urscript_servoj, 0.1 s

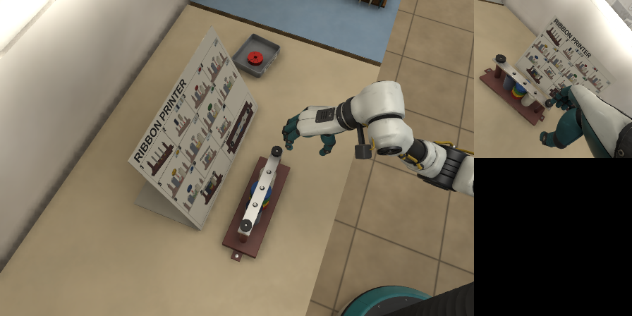R joints 36 39 110 32 -102 20, 521 -415 184, 0 -1 -100, 98 -21 0, 61, tips 15 8 124, 21 85 125, 4 85 125, -12 85 122, -28 87 109. Torso joints 300. Base. Camera 705 56 977, -2 -48 -88, -100 -3 5
servoj([0.6200, 0.6803, 1.9181, 0.5560, -1.7792, 0.3542])
rq_move(92)
set_thumb([0.015, 0.008, 0.124])
set_index([0.021, 0.085, 0.125])
set_middle([0.004, 0.085, 0.125])
set_ring([-0.012, 0.085, 0.122])
set_little([-0.028, 0.087, 0.109])
set_torso([0.300])
set_base([0.000, 0.000, 0.0000])

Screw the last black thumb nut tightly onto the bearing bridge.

servoj([0.5867, 0.7624, 1.9512, 0.6947, -1.7377, 0.3498])
rq_move(91)
set_ring([-0.012, 0.086, 0.121])
set_little([-0.027, 0.087, 0.109])
set_base([0.000, 0.000, 0.0003])
